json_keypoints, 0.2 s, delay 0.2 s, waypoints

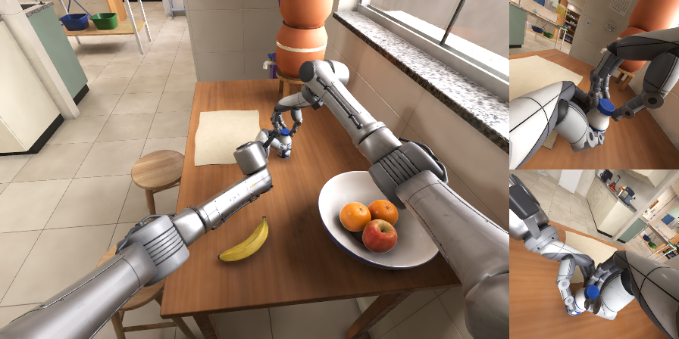R 822 -182 108, 0 0 -100, 53 85 0, 24, tips 15 29 134, 26 68 136, 6 70 136, -11 63 131. L 824 -183 57, 30 -81 -50, -94 -35 0, 34, tips 14 -24 134, 25 -74 135, 6 -74 135, -11 -71 131. Camera 139 -10 602, 71 -7 -70, -10 -100 0
{"right": {"points": [821.9, -181.7, 228.4, 809.9, -200.5, 108.4, 833.4, -163.0, 108.4], "thumb": [15.0, 28.8, 133.6], "index": [25.8, 68.2, 135.8], "middle": [6.0, 70.4, 135.6], "ring": [-11.2, 63.0, 131.4]}, "left": {"points": [787.7, -86.2, 117.4, 798.8, -193.0, 57.3, 849.4, -174.0, 57.2], "thumb": [14.2, -23.9, 133.7], "index": [24.6, -73.9, 135.0], "middle": [6.4, -74.4, 135.0], "ring": [-11.3, -71.3, 130.8]}}

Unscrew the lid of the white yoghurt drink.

{"right": {"points": [822.1, -182.5, 230.3, 809.4, -202.2, 110.3, 834.2, -162.6, 110.3], "thumb": [15.0, 27.7, 133.6], "index": [25.8, 69.3, 135.8], "middle": [6.0, 71.5, 135.6], "ring": [-11.2, 64.0, 131.4]}, "left": {"points": [788.0, -86.0, 117.6, 805.4, -189.9, 56.8, 842.0, -176.5, 57.0], "thumb": [16.2, -55.7, 123.8], "index": [22.4, -57.5, 129.9], "middle": [6.3, -64.4, 132.0], "ring": [-11.1, -66.9, 129.5]}}
